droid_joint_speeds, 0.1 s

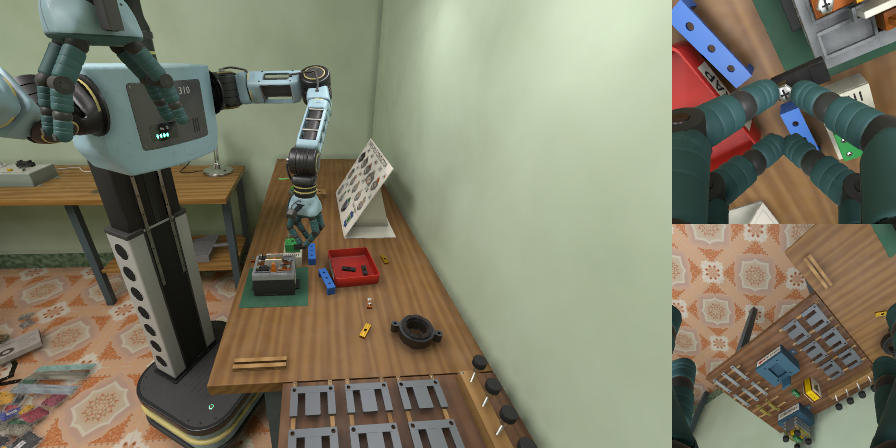R joints 135 62 -100 100 -62 115 144, 400 -299 507, 0 0 -100, 18 98 0, 112, tips 19 -66 131, 19 66 131, -19 66 132, -19 -66 131. L joints 98 28 -122 104 -90 61 -101, 426 94 131, 0 0 -100, -100 -8 0, 6, tips 18 11 131, 19 -10 131, -19 -6 130, -19 6 130. Torso joints 793. Base. Camera 806 -546 582, -36 80 -48, 90 43 3

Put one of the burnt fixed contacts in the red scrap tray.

[0.00, 0.01, 0.00, 0.01, 0.00, 0.00, 0.00, 0.00, 0.000, 0.000, 0.000, 0.000, 0.000, 0.000, 0.000, 0.000, 0.000, 0.000, 0.000, 0.000, -0.28, 0.06, 0.04, -0.82, 0.13, -0.12, -0.44, 0.99, 0.000, 0.000, 0.000, 0.000, 0.000, 0.000, 0.000, 0.000, 0.000, 0.000, 0.000, 0.000, 0.000, 0.000, 0.000, 0.00]
